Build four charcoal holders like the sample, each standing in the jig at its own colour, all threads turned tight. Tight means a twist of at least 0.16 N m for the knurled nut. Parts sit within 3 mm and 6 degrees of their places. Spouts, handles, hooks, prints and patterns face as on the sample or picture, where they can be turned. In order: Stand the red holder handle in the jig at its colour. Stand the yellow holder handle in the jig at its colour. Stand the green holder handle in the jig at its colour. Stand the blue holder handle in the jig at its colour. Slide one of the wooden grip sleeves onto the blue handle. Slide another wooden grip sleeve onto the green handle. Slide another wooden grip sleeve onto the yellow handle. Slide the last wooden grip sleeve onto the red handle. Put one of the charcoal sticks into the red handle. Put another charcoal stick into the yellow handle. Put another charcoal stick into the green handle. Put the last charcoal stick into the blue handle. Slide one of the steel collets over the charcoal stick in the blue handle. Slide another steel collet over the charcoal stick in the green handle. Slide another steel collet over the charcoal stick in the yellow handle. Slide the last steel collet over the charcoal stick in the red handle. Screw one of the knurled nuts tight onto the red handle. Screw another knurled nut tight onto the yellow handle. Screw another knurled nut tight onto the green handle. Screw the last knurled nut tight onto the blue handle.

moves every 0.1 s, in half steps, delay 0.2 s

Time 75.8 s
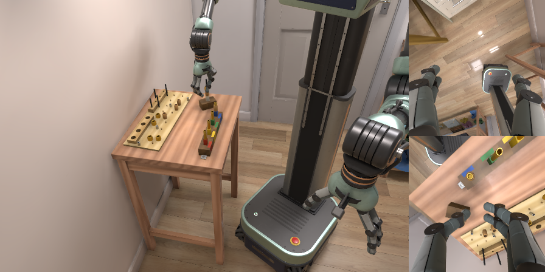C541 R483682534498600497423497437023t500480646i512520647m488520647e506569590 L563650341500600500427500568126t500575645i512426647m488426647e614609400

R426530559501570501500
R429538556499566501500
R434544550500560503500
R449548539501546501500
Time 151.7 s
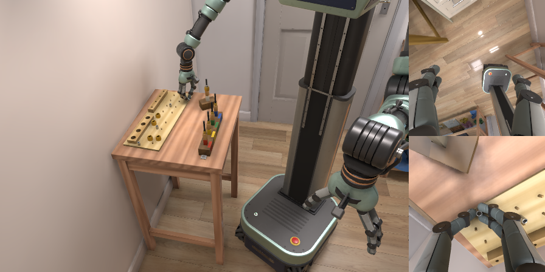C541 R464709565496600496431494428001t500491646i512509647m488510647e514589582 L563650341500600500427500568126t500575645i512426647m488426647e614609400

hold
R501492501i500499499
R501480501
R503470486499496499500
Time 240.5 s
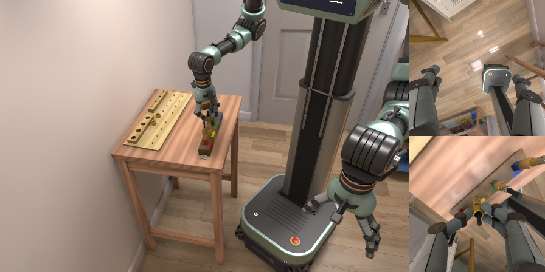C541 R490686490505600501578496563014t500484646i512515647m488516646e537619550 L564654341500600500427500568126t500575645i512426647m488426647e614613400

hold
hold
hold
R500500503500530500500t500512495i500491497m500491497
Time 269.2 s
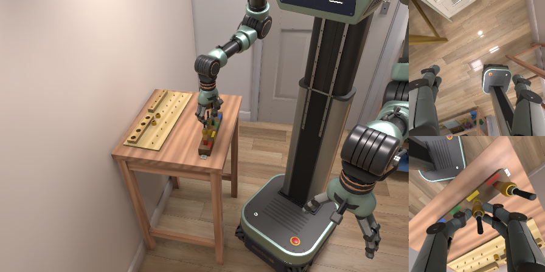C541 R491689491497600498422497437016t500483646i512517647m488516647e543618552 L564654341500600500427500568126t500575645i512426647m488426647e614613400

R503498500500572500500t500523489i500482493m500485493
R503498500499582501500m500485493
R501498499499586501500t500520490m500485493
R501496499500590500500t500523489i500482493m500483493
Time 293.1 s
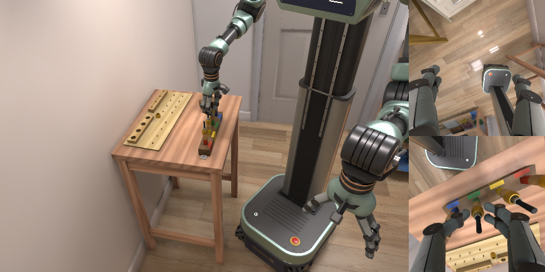C541 R494689506498600497452497412025t500479645i512520647m488520646e539608571 L563654341500600500427500568126t500575645i512426647m488426647e614613400

R500498500500386500500
R500498500500386500500
R500498500500386500500
R500498497500382500500
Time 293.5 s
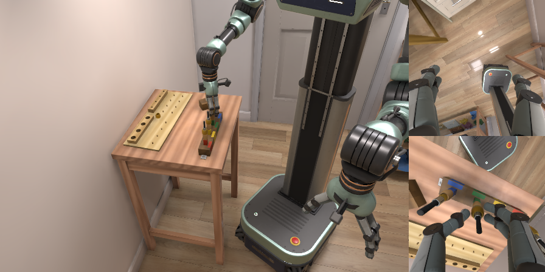C541 R494689506501600497534497406025t500479645i512520647m488520646e537608571 L563654341500600500427500568126t500575645i512426647m488426647e614613400

R500498497500386500500
R503498500500386500500
R503498500500386500500
R503500500500386500500
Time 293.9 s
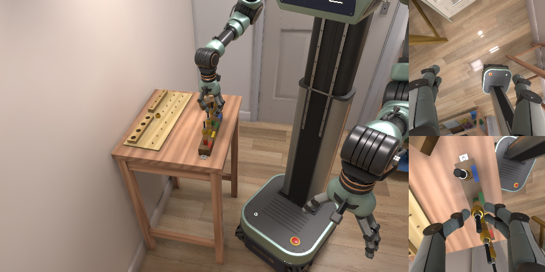C541 R494689506503600499594497465025t500479645i512520647m488520646e536609569 L563654341500600500427500568126t500575645i512426647m488426647e614613400

R503500500500388500500
R503498500500400500500
R501498501500424500500
R501498501499454499500
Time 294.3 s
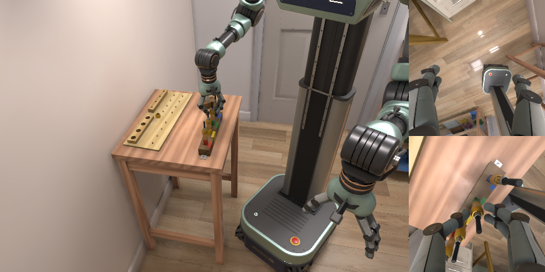C541 R494689506503600502588496547025t500479645i512520647m488520646e537611567 L563654341500600500427500568126t500575645i512426647m488426647e614613400

hold
R501500501499498501500
hold
hold
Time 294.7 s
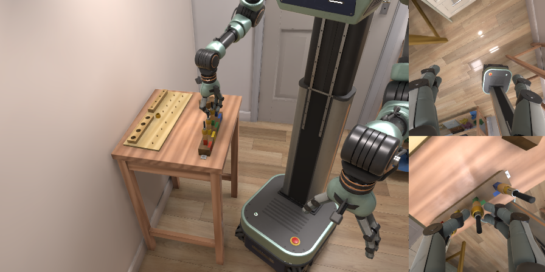C541 R494689505503600502572496569025t500479645i512520647m488520646e538611566 L563654341500600500427500568126t500575645i512426647m488426647e614613400

R500498500500506500500t500504500i500495500m500497500
R500500500500514500500t500505500m500496500
R500500500500524500500i500494499
R501500501500536500500t500505500i500494499m500496500
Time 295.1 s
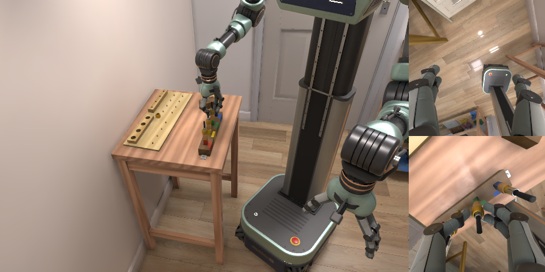C541 R494689505503600502574497567021t500481645i512518647m488519646e538611567 L564654341500600500427500568126t500575645i512426647m488426647e614613400

R500498503500554500500t500499500i500499500m500496501
R500498503500572500500t500499500m500496501
R500500503500592500500m500495500
R500500503500606500500t500508497i500494498m500496498
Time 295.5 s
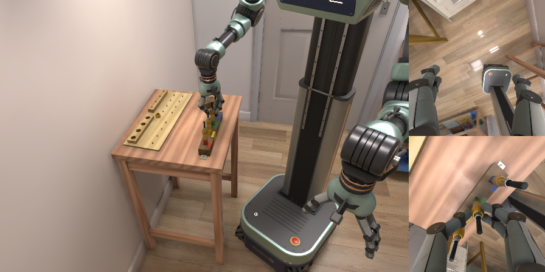C541 R494689505503600501592497539017t500482646i512516647m488515647e537611567 L563654341500600500427500568126t500575645i512426647m488426647e614613400

R500500503500612500500t500520491i500485494m500488494
R500498506500614500500t500529485i500478490m500480490
R501498504500616500500t500530483i500475488m500478489
R501498504500614500500t500529484
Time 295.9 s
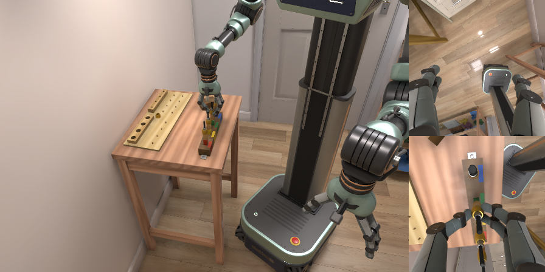C541 R494690506503600499593497463013t500484645i512515647m488513646e536609569 L563654341500600500427500568126t500575645i512426647m488426647e614613400

R503498503500616500500i500474488m500481491
R503498503500616500500
R504498501500614500500
R504498501500614500500
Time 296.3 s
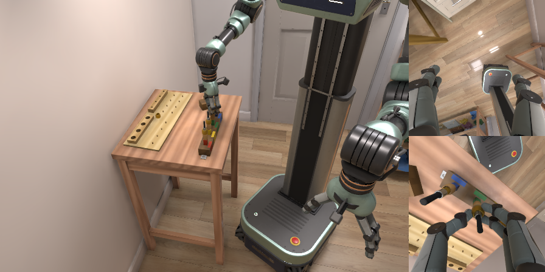C541 R494689506501600497533497406010t500486644i512516647m488510645e536608571 L563654341500600500427500568126t500575645i512426647m488426647e614613400

R504498501500616500500
R504498501500614500500
R504498501500614500500
R504498501500614500500
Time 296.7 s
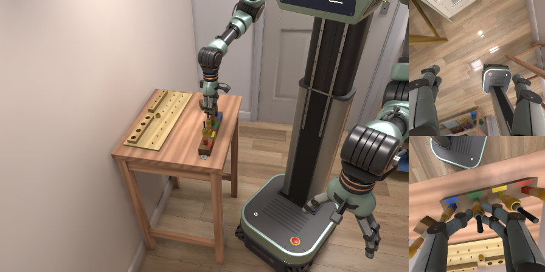C541 R494689506498600497450497413010t500486644i512516647m488510645e538608571 L563654341500600500427500568126t500575645i512426647m488426647e614613400

R503500500500614500500
R504500499500616500500t500525487i500476489m500484493
R504498499500614500500t500527485i500473487m500482491
R503498497500614500500
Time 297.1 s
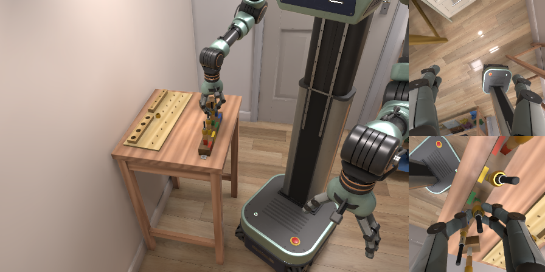C541 R495690506497600499402497481010t500486644i512516647m488510645e541609569 L563654341500600500427500568126t500575645i512426647m488426647e614613400

R501498499500614500500
R501498499500614500500
R501498499500614500500
R500498500500614500500
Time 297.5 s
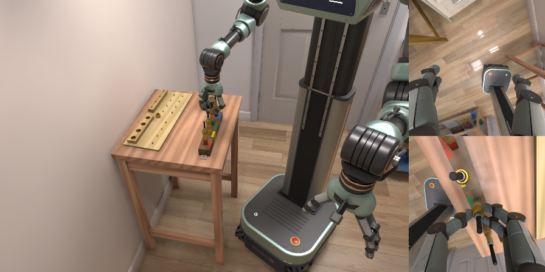C541 R495690506497600502421497561010t500486644i512516647m488510645e542610567 L563654341500600500427500568126t500575645i512426647m488426647e614613400

R499498499500614500500
R499498499500612500500
R500498500500596500500
R499498501500578500500
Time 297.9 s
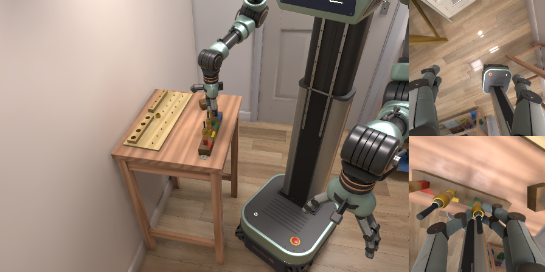C541 R495690505500600504494496600010t500486644i512516647m488510645e541611565 L563654341500600500427500568126t500575645i512426647m488426647e614613400

R499498501500546500500t500525487i500475488m500484493
R501498501t500520491i500479491m500489495
Rt500519491i500480491
hold
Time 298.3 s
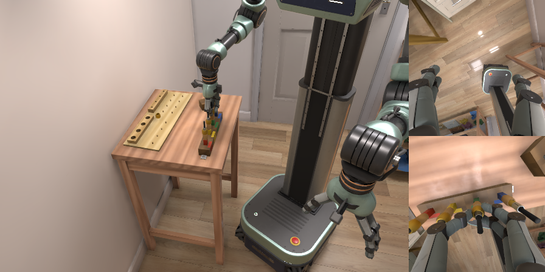C541 R494690505501600504540496592010t500486644i512516647m488511645e540612565 L563654341500600500427500568126t500575645i512426647m488426647e614613400

Rt500515494i500484494m500491497
R501500501500496500500t500505498i500495498m500497499
R501500501500490500500t500499500i500501500m500501500
R501498501500482500500t500498500i500502500m500502500
R501498501499472499500t500497500i500503500m500503500
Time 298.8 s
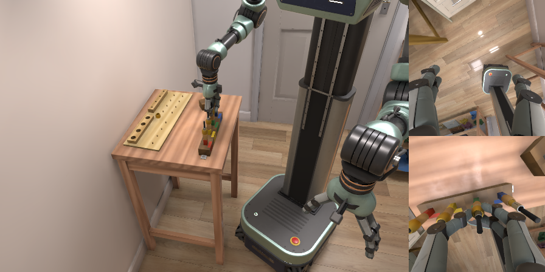C541 R494690505501600504538496592012t500485645i512516647m488511646e540612565 L563654341500600500427500568126t500575645i512426647m488426647e614613400

R501498501499454499500t500497500i500503500m500503500
R503498503500434500500
R503498503499412501500m500504500
R503498503499392501500m500504500
